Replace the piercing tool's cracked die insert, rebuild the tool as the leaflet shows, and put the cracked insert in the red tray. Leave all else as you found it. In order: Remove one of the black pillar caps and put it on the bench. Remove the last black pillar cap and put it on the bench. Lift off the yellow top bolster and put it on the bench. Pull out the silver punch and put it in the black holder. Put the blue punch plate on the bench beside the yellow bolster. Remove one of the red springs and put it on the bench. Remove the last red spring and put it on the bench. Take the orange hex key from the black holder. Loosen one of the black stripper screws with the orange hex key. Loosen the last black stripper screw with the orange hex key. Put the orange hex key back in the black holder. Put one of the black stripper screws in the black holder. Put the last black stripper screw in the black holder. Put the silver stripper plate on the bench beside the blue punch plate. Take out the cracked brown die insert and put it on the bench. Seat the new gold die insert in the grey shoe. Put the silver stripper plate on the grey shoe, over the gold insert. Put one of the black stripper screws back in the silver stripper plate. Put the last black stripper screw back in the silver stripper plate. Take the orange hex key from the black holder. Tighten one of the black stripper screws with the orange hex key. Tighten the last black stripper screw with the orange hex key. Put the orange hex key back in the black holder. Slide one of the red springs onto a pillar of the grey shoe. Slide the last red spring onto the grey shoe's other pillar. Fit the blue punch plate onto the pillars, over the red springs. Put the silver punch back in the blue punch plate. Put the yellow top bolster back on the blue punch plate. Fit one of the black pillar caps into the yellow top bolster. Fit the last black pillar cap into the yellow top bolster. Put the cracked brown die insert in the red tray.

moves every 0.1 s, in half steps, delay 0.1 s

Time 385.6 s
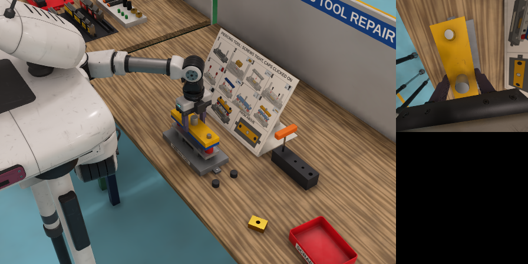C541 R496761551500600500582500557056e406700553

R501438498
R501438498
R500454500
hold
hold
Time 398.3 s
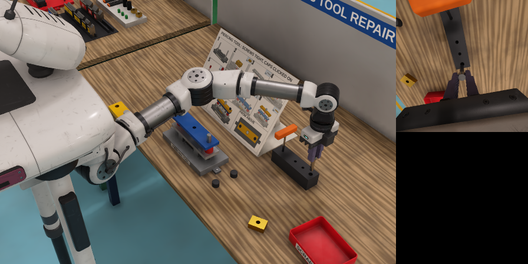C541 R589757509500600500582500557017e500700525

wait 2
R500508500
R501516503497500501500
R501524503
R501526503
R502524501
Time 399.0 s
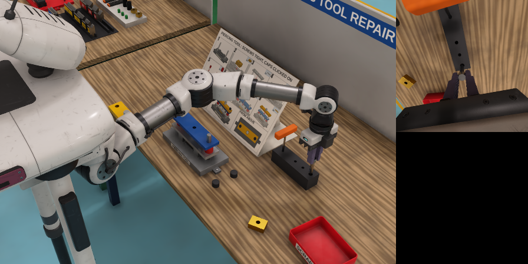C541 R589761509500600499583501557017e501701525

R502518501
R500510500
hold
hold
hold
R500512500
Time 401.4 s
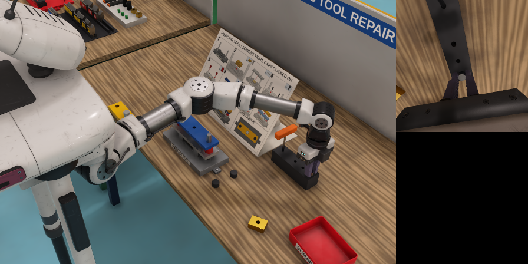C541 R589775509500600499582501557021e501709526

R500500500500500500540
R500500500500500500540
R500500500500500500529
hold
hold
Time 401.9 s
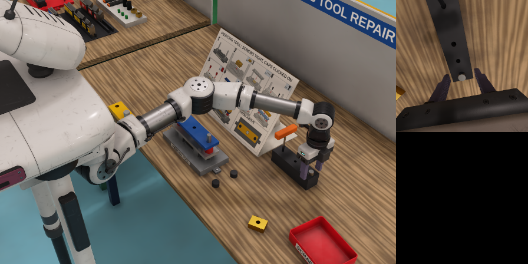C541 R589775509500600499582501557064e501709526

hold
R500498500
R500490500
R499472502
R493446503
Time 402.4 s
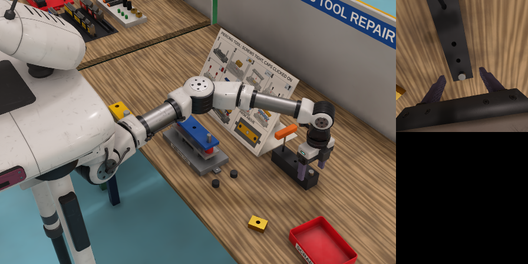C541 R589773509500600499582501557078e501708526

R482424509
R459414518
R438420530
R421434538
R411448541
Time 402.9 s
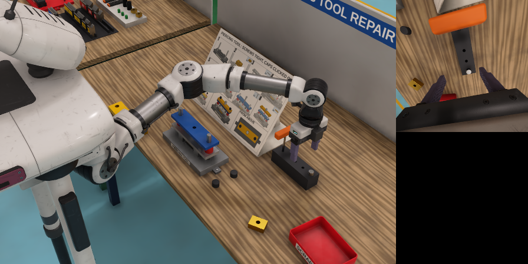C541 R580755514501600499582500557078e494698532

R405460544
R401468546
R398476546
R398482546
R398486546
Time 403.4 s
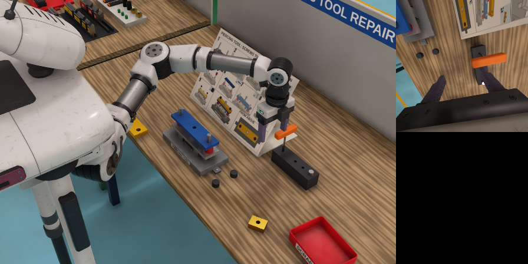C541 R555746525501600499582500557078e470691546

R398486546502500501500
R397488548
R397490548
R397494548
R397498548
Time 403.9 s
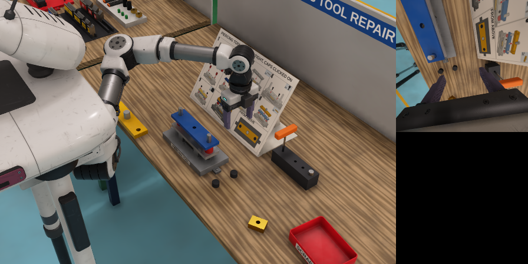C541 R529742536501600500582499557078e443688553

R397504548
R398516546
R403532545
R415550539
R437570527
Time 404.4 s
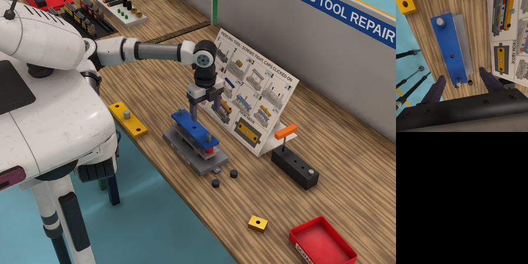C541 R501748548501600500582499557078e412693552

R461578517
R482568509
R495548504
R500532500
R500520500
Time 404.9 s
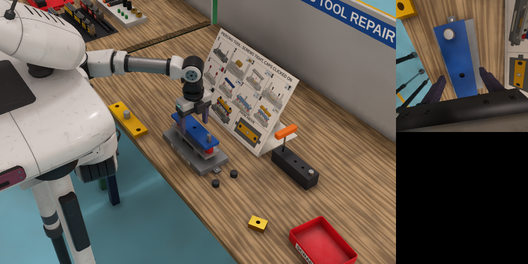C541 R496762551501600500583500556078e406700552

R500510500
hold
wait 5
R502500501
hold
hold
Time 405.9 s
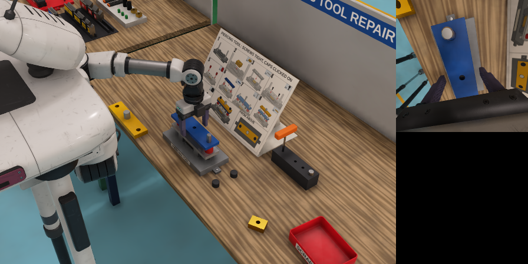C541 R496764551501600500582500557078e407701553

hold
R500500500500500500460
R500500500500500500460
R500500500500500500460
hold
R500500500500500500460
R500500500500500500460
R502500501500500500490
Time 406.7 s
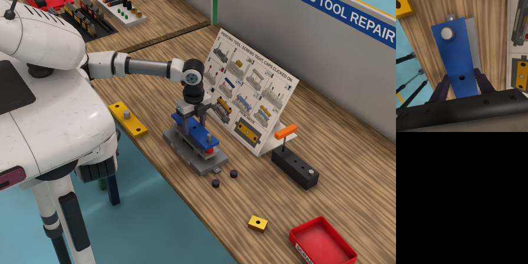C541 R496764551500600500582500557056e407701553

R502500501500500500490
R502496501500500500490
R502486501
R502466501
R502440501
R503428499
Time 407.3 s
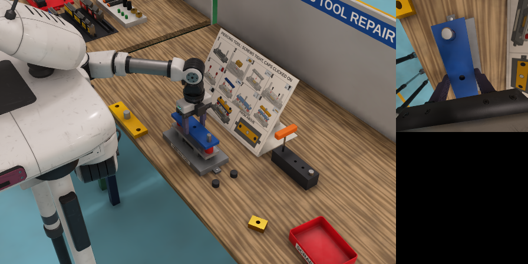C541 R496761551500600499582501557056e407699552

R502438501
R502458501
R500476500
R498482499
hold
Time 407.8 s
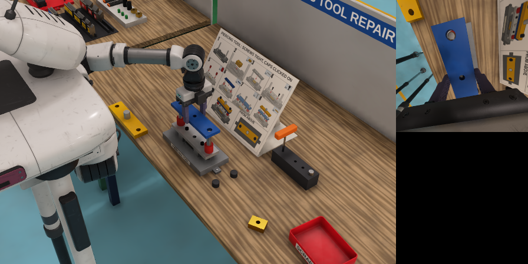C541 R497751551500600500582500557056e407695552

R500488500
hold
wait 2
R488494504
R473494511
R447494524
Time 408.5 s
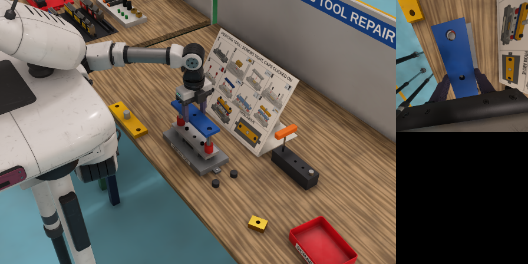C541 R495751551500600500583500556056e404695551

R428496538
R411498553
R405498564
R407496575
R415496582
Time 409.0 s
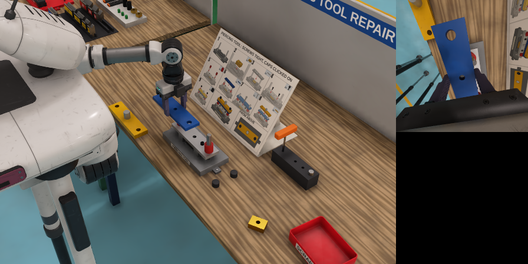C541 R475751564500600500583500556056e386699543

R423502590
R430510595
R440524597
R451538595
R464558587
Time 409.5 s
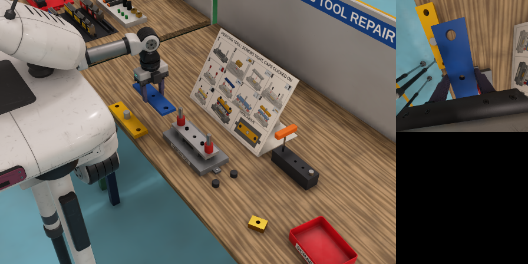C541 R459755585500600499583500556056e381702540

R475576575
R486590556
R491596538
R498584518
R500564507
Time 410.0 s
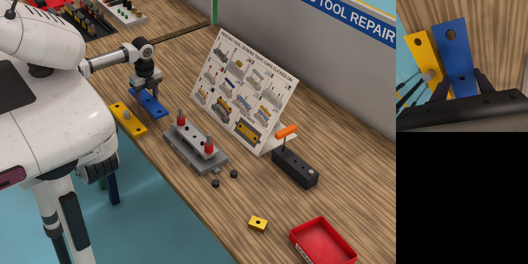C541 R452776602500600499583500556056e384713543

R502538501
R501522498
hold
R501500498
hold
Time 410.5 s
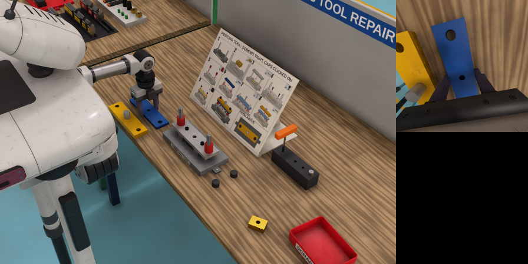C541 R452787603500600500583500556056e385719544

hold
hold
R500494500
hold
hold
hold
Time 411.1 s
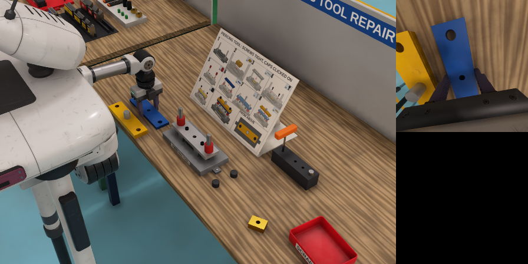C541 R452787603500600500583500556056e385719544

hold
hold
hold
hold
R500498500500500500514
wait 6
R499494497
R502480497
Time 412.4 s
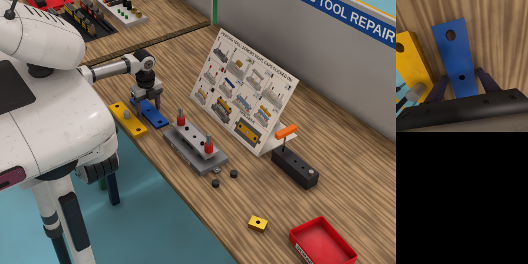C541 R452787603500600500583500556070e385718544

R505452493
R511430488
R524422468
R543426447
R558440430
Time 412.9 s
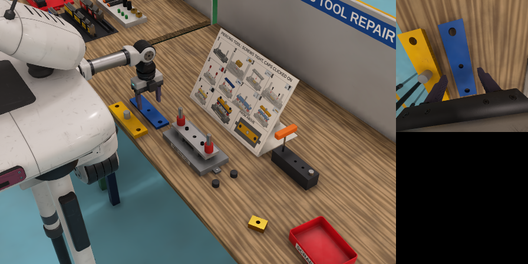C541 R454774599500600500582500557070e384712544

R563452422
R567466417
R568474416
R572478413
R571480415
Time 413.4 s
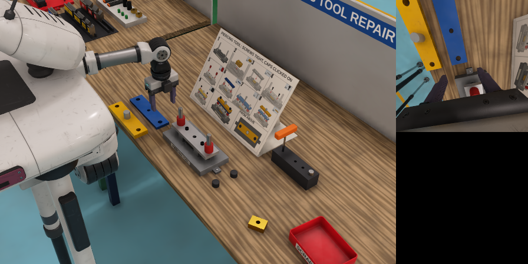C541 R472762578500600500582500557070e389704546

R570482412
R569480414e549492521
R569480414e553492522
R571482415e560486522
R572482413
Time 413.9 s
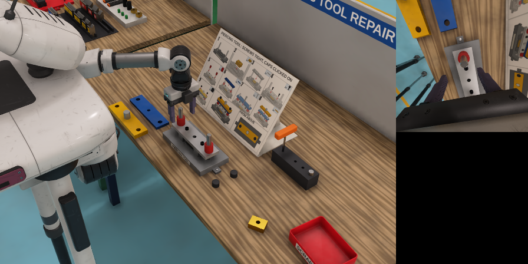C541 R490757556500600500582500557070e402700551

R569486414
R567500417
R561518425
R543540447
R526554469
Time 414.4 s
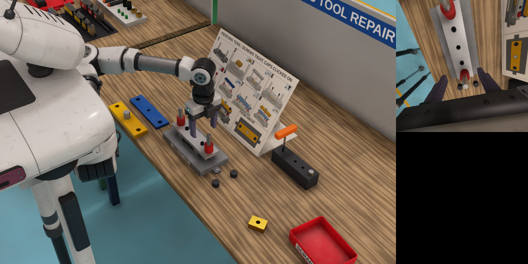C541 R505756537500600500582500557070e417697555

R509558487
R502550497
R500536500
R500524500
R500512500
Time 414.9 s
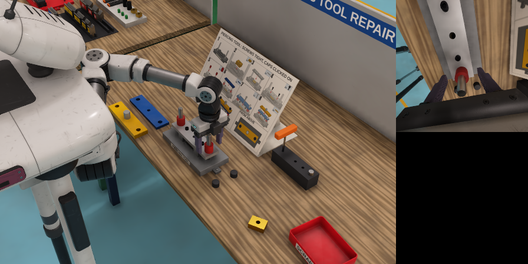C541 R509769533500600500582500557070e422703556

hold
hold
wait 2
R500500500500500500460
R500500500500500500460
R500500500500500500460
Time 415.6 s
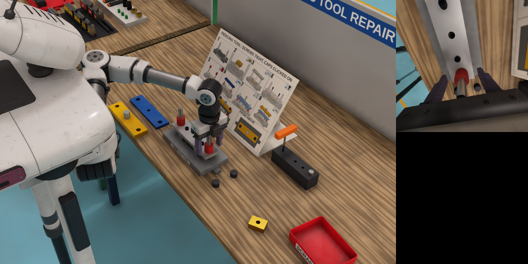C541 R508770533500600500582500557068e422704556

R500500500500500500460
R500500500500500500460
R500500500500500500469
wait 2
R500496500
R500486500
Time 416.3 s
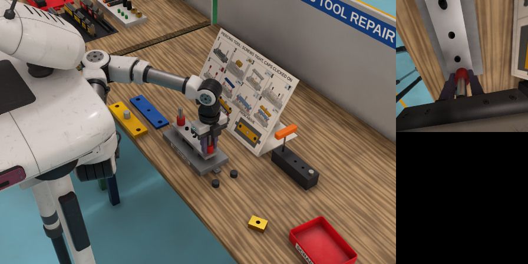C541 R508770533500600500583500557029e422704556

R500470500
R500450500
R500434500
R498424499
R499422497
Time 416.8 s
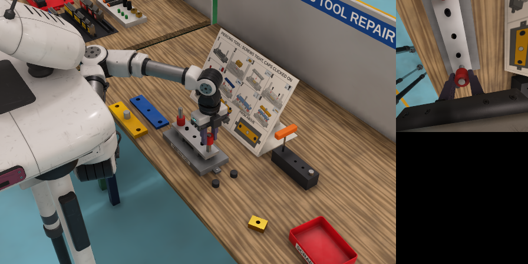C541 R508759533500600500582500557029e422699556

R501426496
R505434489
R512460469
R517490446
R525526428
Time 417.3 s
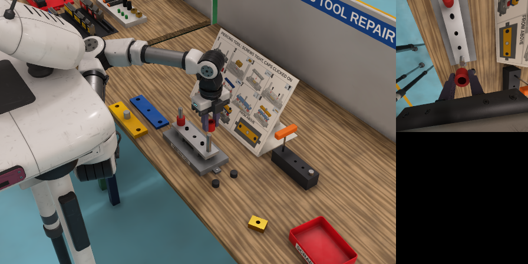C541 R510744527500600500582500557029e425690554

R529550416
R532568411
R530576414
R527584422
R523590431
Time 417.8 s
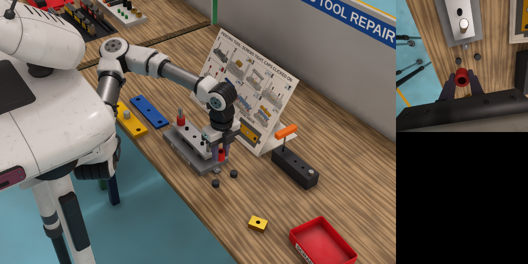C541 R518761506500600500582500557029e443694554

R519596448e560548500
R513596463e549552500
R506582480e533542498
R503562492e517532500
R500540500e507524500
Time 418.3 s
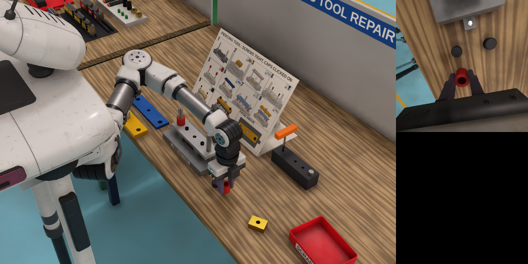C541 R521781498500600500583500557029e454703554

R500526500
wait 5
R500500500
hold
hold
hold
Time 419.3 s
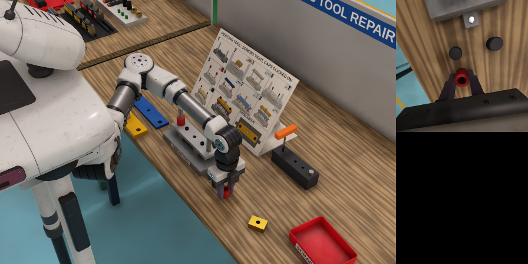C541 R521785497500600500583500556029e454706555

R500500500500500500523
hold
hold
hold
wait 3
R500490500
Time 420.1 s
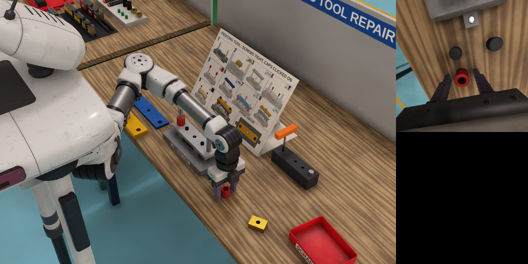C541 R521785497500600500583500556052e454706555

R500476500
R499450502
R495428507
R487410523
R477404545
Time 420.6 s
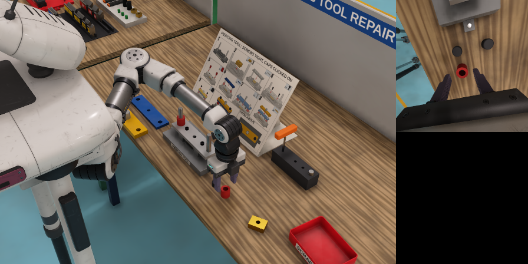C541 R520774498500600500583500556052e452701554

R466412567
R458424583
R453440594
R449452599
R449462603
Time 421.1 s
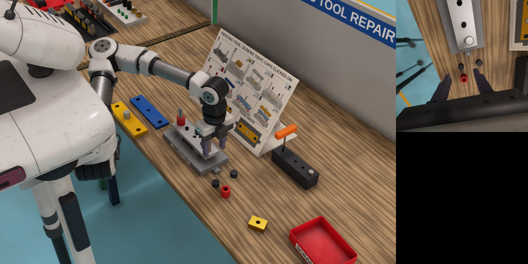C541 R509753520501600500583500556052e426692554

R447468605
R446476606
R446480606
R445490608
R445500608
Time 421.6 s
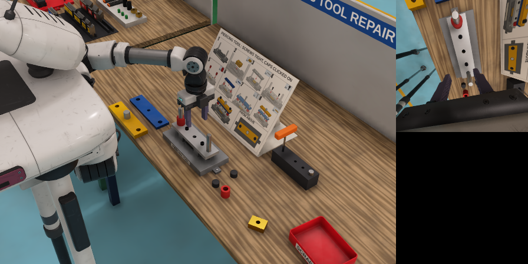C541 R495747547501600499583500556052e406694551

R447520605
R451540595
R464564570
R478580543
R491578520
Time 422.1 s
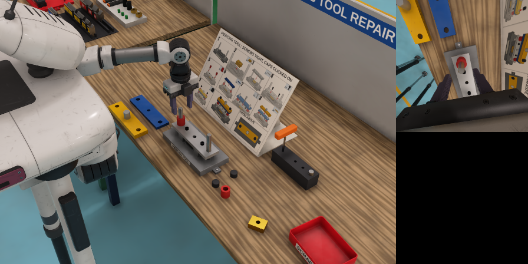C541 R485759567500600499583500556052e397703549

R497566508
R500548500
R501530498
R500514500
hold
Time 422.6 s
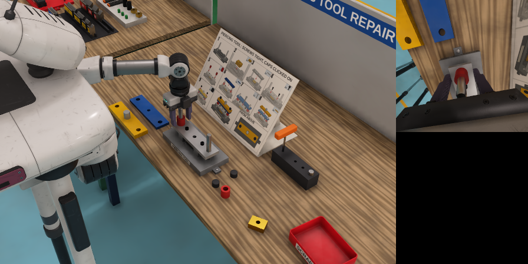C541 R485770568500600500583500556052e397708550

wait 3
R500500500500500500460
R500500500500500500460
R500500500500500500460
R500500500500500500460
R500500500500500500468
